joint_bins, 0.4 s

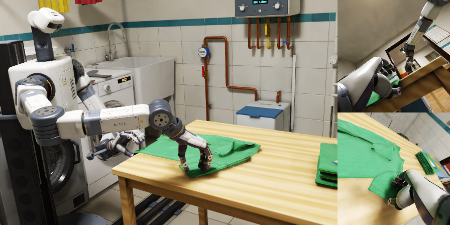R joints 78 59 -75 69 94 -57 -20, 665 -414 824, 0 0 -100, 90 44 0, 34, tips 15 22 124, 21 71 125, 4 71 125, -12 72 122, -27 74 109. L joints 26 5 -79 97 -89 -46 105, 446 -218 809, 78 -58 -24, -19 15 -97, 50, tips 15 -14 124, 21 -79 125, 4 -79 125, -13 -80 122, -28 -82 110. Torso joints 542. Base. Camera 704 -1453 1314, -10 95 -28, 99 8 -7

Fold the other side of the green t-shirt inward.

128 128 128 128 128 128 128 91 128 128 128 128 128 128 128 128 128 128 128 128 128 128 128 126 130 129 136 132 129 120 133 128 128 128 128 128 128 128 128 128 128 128 128 128 128 128 128 128 128 128
